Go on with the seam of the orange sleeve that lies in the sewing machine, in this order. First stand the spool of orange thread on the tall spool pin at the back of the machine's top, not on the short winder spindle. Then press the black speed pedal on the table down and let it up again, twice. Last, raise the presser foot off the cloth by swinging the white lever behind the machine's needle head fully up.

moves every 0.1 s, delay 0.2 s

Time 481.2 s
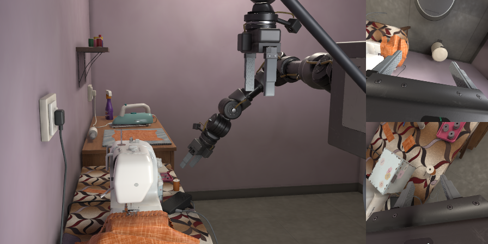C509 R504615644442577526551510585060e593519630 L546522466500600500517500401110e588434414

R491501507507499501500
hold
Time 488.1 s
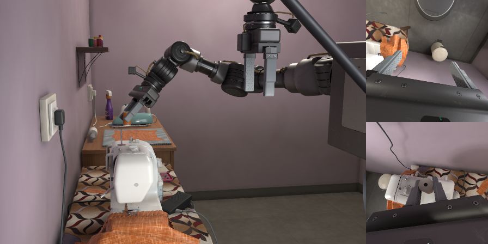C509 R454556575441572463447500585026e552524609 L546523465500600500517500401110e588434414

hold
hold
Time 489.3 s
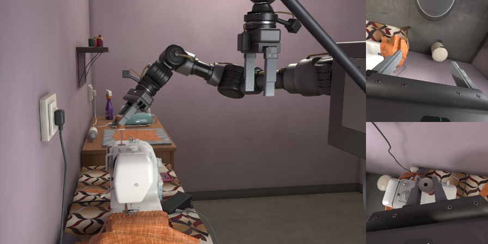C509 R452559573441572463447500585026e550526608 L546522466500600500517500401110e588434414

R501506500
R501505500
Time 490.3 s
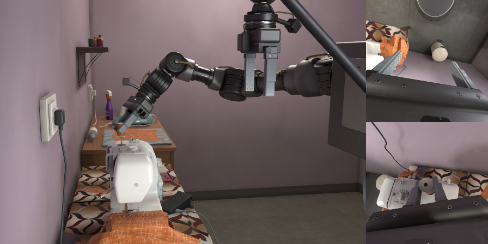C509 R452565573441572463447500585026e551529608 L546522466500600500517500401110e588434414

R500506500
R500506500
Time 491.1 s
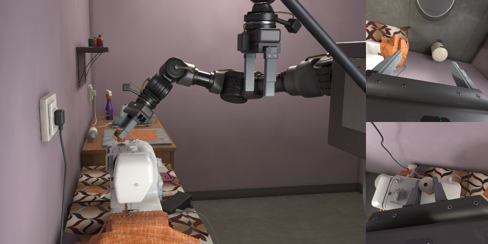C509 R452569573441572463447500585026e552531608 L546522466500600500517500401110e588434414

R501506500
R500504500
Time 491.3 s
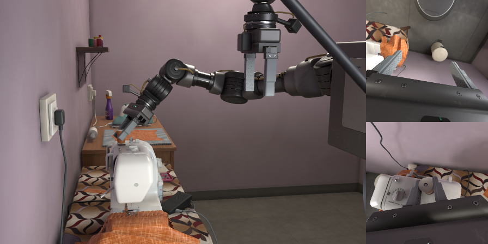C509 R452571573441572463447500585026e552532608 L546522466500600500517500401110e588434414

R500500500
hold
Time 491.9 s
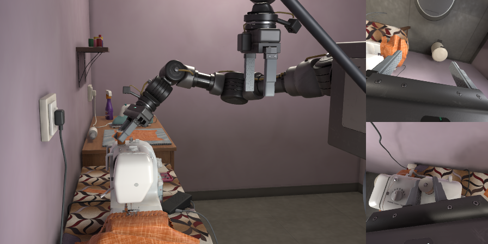C509 R452571573441572463447500585026e552532608 L546522466500600500517500401110e588434414

R500500500500500500520
hold
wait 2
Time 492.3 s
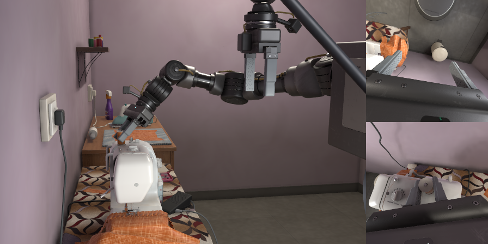C509 R452571573441572463447500585026e552532608 L546522466500600500517500401110e588434414

hold
hold
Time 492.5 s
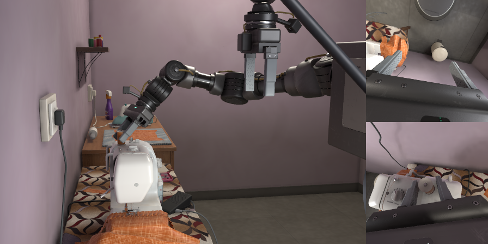C509 R452571573441572463447500585046e552532608 L546522466500600500517500401110e588434414

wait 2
R504492502
R508484504
R513476507
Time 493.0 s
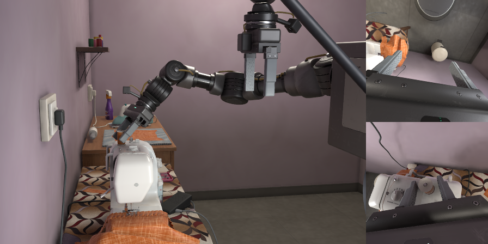C509 R452571573441572463447500585046e553531609 L546522466500600500517500401110e588434414

R517474509500500499500
R524477513
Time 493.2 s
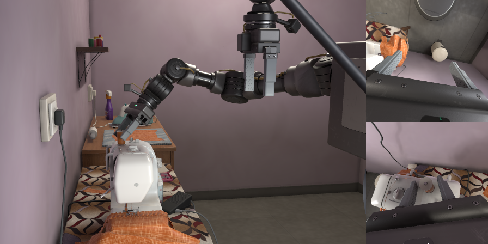C509 R454567574441572463447500585046e554529611 L546523466500600500517500401110e588434414

R532483517500500500497
R542494522500501500500
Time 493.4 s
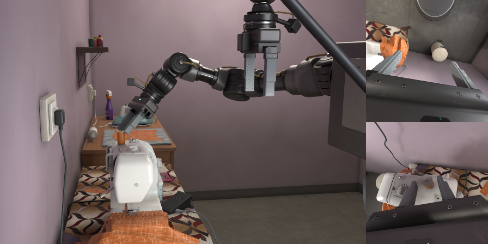C509 R458562576441572463447500585046e557527613 L546522466500600500517500401110e588434414

R548502526499502499500
R550509529497507495492
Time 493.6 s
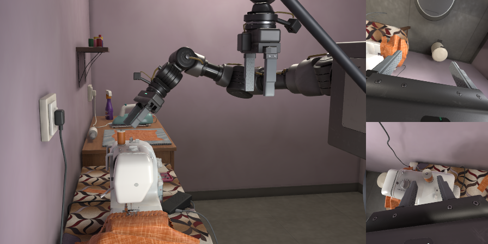C509 R465559580441572464448500585046e565525619 L546523465500600500517500401110e588434414

R550514530495513492485
R547520530493518490500
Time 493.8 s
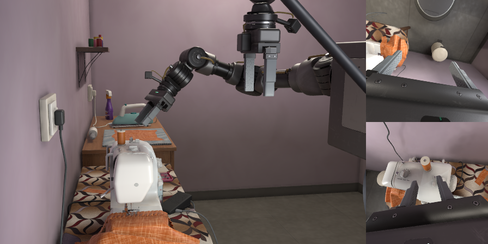C509 R475560586441572465450501587037e576523625 L546522466500600500517500401110e588434414

R544526530493520489490
R540534530493522488500
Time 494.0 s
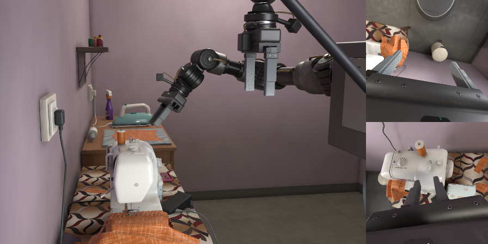C509 R484563592441575468460507591028e587517629 L546522466500600500517500401110e588434414

R535540528492523488490
R528548524492524487500
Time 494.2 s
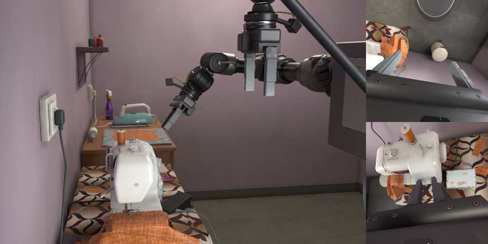C509 R493569598443578473475515596018e594512631 L546522465500600500517500401110e588434414

R521552520492524487494
R514557514492524486500
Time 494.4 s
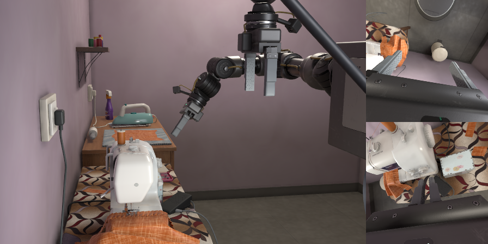C509 R500577604446581478492522597006e597509631 L546522466500600500517500401110e588434414

R509559509492525487500
R504560501493524487500
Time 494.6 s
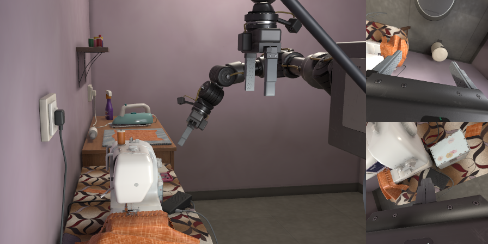C509 R504588608450585482511527596000e596512631 L546522466500600500517500401110e588434414

R501557497494522488500
R499547494495518490500
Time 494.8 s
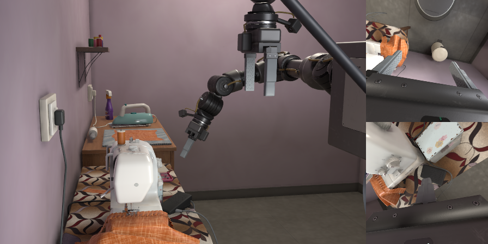C509 R505601609456588485530531590000e591517630 L546522466500600500517500401110e588434414

R498534494496513493500
R499518495498507496500
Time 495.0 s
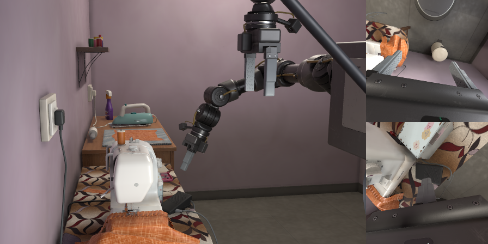C509 R505612608461591487546531583000e587524628 L546522466500600500517500401110e588434414

hold
hold
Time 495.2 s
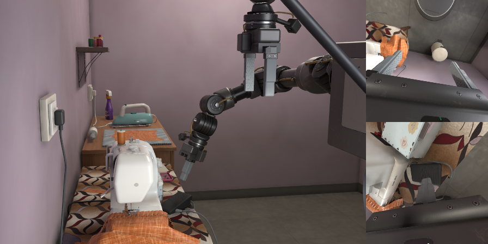C509 R505618607464593487553531579000e584528627 L546523466500600500517500401110e588434414

hold
hold
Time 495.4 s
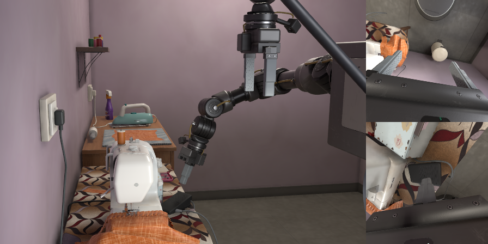C509 R505619607465593488555531578000e584528627 L546522466500600500517500401110e588434414

hold
R499509502
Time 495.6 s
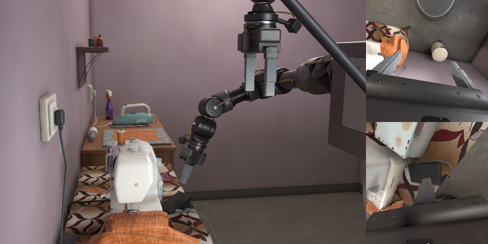C509 R505619607465593488554531578000e584528627 L546522466500600500517500401110e588434414

R500519504
R500525505500500501500
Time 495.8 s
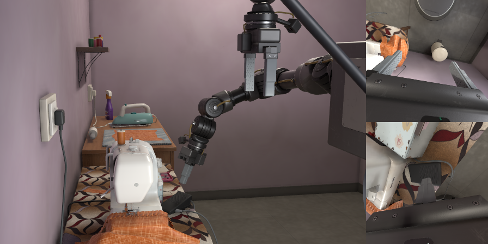C509 R505620607465593488554531578000e584529627 L546522466500600500517500401110e588434414

R500524506
R500521503
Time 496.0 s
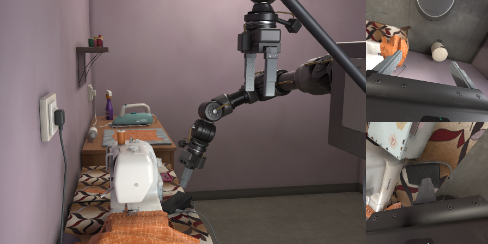C509 R505625608464593488554531578000e583531626 L546522466500600500517500401110e588434414

R500516501
R500514500
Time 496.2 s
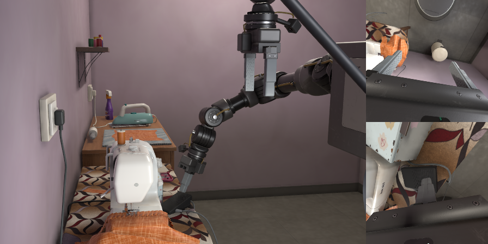C509 R505629609464593488554531578000e583533626 L546522466500600500517500401110e588434414

R500519500
R500521499
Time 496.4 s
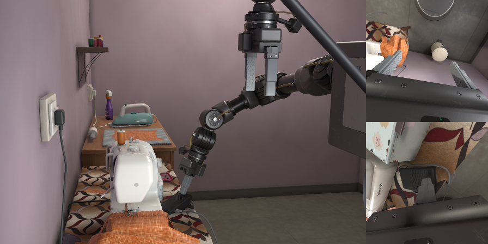C509 R505630609463592488554531578000e582534626 L547522465500600500517500401110e588434414

R499520498e494508496
R499518498
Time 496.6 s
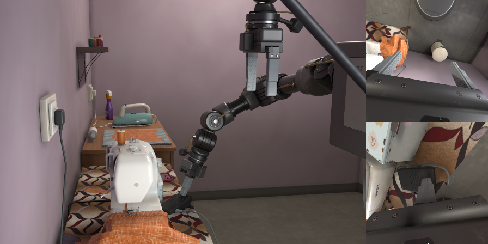C509 R505632610463592488554531578000e582535625 L547522465500600500517500401110e588434414

hold
hold
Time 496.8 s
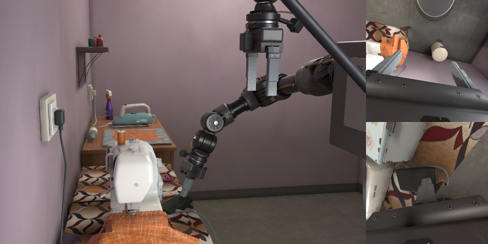C509 R505633610463592488554532578000e582535625 L547522465500600500517500401110e588434414

hold
hold
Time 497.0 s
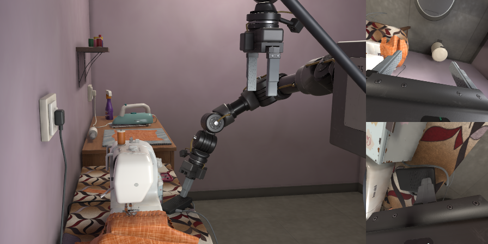C509 R505633610463592489554531578000e582535625 L547522465500600500517500401110e588434414

R498507497
R498498497
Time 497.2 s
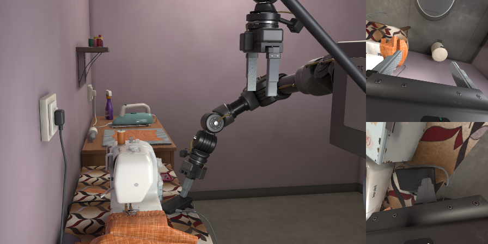C509 R505633610463592489554531578000e582535625 L547522465500600500517500401110e588434414

R498492498
R499491499
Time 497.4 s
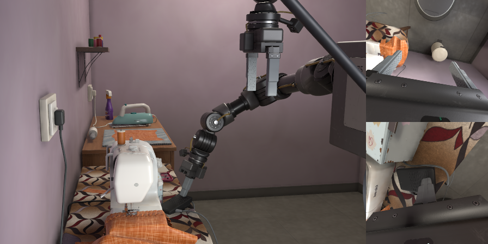C509 R505630609463592488554531578000e582534625 L547522465500600500517500401110e588434414

R500493499
hold
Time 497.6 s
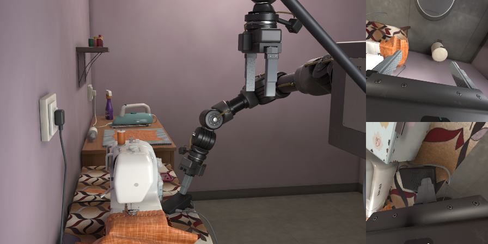C509 R504629609464593488554531578000e582533626 L546523465500600500517500401110e588434414

R501503499
R500511500
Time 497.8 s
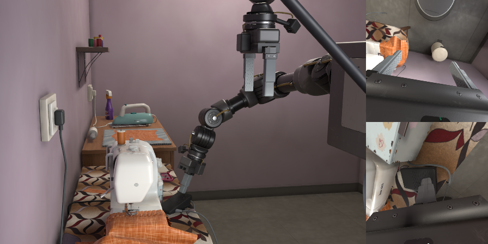C509 R504628609464593488554531578000e582532626 L546522466500600500517500401110e588434414

R499516500
R499517500
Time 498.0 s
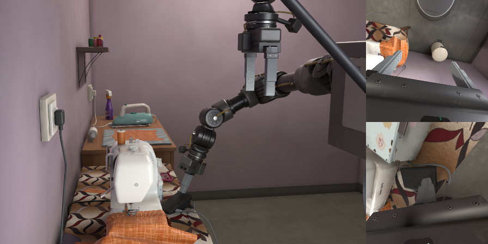C509 R505629609464592488554531578000e582533626 L546522465500600500517500401110e588434414

R499521500
R499522499
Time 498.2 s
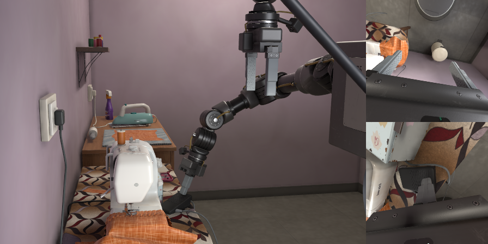C509 R505631609463592488554531578000e582534625 L547522465500600500517500401110e588434414

R498519499
hold
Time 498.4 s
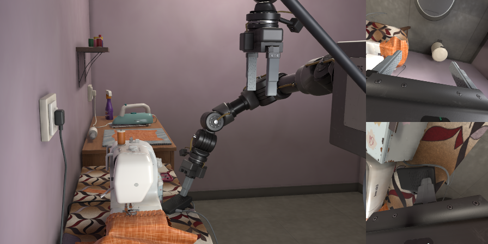C509 R505632610463592488554531578000e582535625 L547522465500600500517500401110e588434414

hold
L496501503
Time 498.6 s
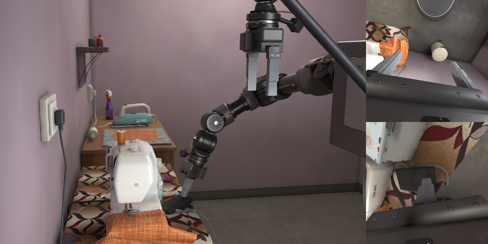C509 R505632610463592488554531578000e582535625 L547522465500600500517500401110e588434414

hold
R498513498
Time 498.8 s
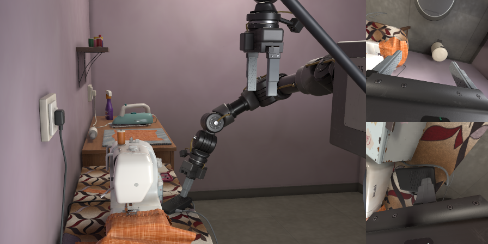C509 R505632610463592488554531578000e582535625 L547522465500600500517500401110e588434414

R497505498
R497497498
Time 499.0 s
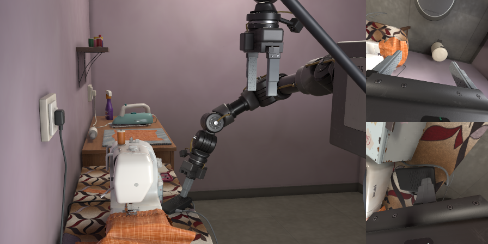C509 R505632610463592488554531578000e582535625 L547522465500600500517500401110e588434414

R498490499
R499484494
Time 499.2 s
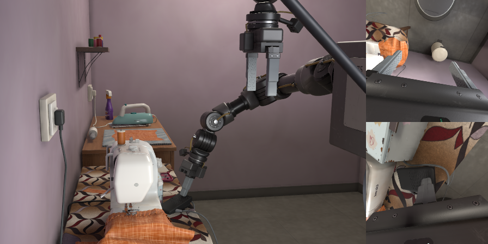C509 R505630609464592488554531578000e582534626 L546522465500600500517500401110e588434414

R500473476
R503466457
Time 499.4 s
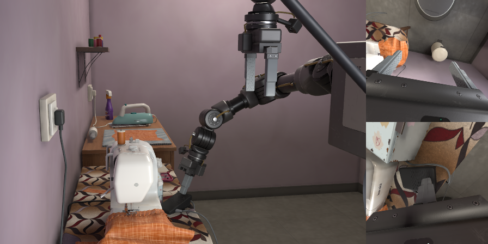C509 R504628608464593488554531578000e582532626 L545523466500600500517500401110e588434414

R504464446499500502500 L502500497
R503466445497501503510 L501500498
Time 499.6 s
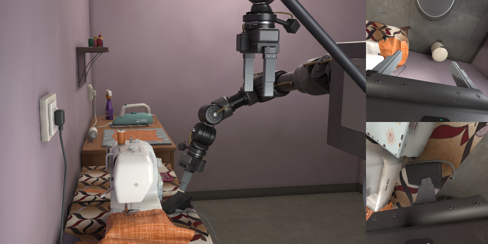C509 R505621600464592488554531578000e583530627 L546522466500600500517500401110e588434414

R499469444493502506507 L499500499
R497470442490504508516 L499500501
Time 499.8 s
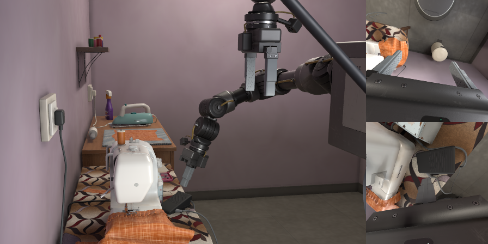C509 R506614589462591487554534577000e583528627 L546522465500600500517500401110e588434414

R497471441489505509500
R496471440489506510516
